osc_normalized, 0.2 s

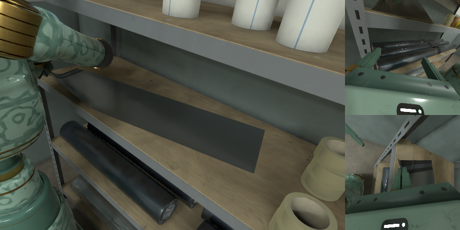R 301 263 951, 37 58 -72, 75 27 60, 2. L 157 311 825, 82 -56 -11, -57 -82 -4, 110. Camera -99 -738 1397, 68 50 -54, 64 -76 11

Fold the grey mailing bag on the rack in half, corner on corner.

[0.035, -0.022, 0.035, 0.038, 0.019, -0.048, 1.00, 0.000, 0.000, 0.000, 0.000, 0.000, 0.000, -1.00]
